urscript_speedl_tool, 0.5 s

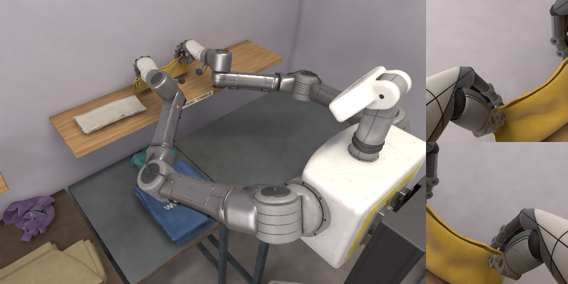R -138 679 1262, -50 72 48, -52 -69 50, 2, tips 18 46 132, 25 64 136, 6 65 137, -11 57 131. L -270 680 1147, -36 72 59, 38 69 -61, 1, tips 18 -47 132, 25 -64 136, 7 -63 136, -11 -56 132. Base. Camera 1139, 0 67 74, 100 0 0

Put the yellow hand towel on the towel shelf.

speedl(in_tool([0.009, -0.115, 0.003, 0.18, 0.00, 0.00]), a=5) # right
rq_move(255) # right
set_thumb([0.000, 0.000, 0.000]) # right
set_index([0.000, 0.000, 0.000]) # right
set_middle([0.000, 0.000, 0.000]) # right
set_ring([0.000, 0.000, 0.000]) # right
speedl(in_tool([0.010, 0.112, 0.002, -0.18, 0.00, 0.00]), a=5) # left
rq_move(255) # left
set_thumb([0.000, 0.000, 0.000]) # left
set_index([0.000, 0.000, 0.000]) # left
set_middle([0.000, 0.000, 0.000]) # left
set_ring([0.000, 0.000, 0.000]) # left
set_base([0.000, 0.000, 0.000])
